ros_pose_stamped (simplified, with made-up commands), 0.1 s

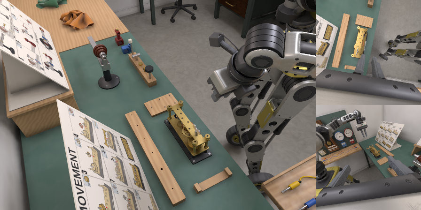R 411 -125 1196, -6 93 -35, 100 7 1, 110. L 359 378 1089, 16 -37 -91, -92 -40 0, 20. Base. Camera 505 815 1536, 2 -68 -73, -100 4 -6
right_pose: {position: {x: 0.4111, y: -0.1248, z: 1.1955}, orientation: {x: -0.558, y: -0.603, z: -0.392, w: 0.414}}
right_gripper: {position: 0.1100}
left_pose: {position: {x: 0.3587, y: 0.3783, z: 1.0893}, orientation: {x: 0.819, y: -0.535, z: 0.175, w: 0.113}}
left_gripper: {position: 0.0203}
base: {forward: 0.0000, left: 0.0000, turn_left: 0.000}

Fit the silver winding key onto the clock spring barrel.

finished: true
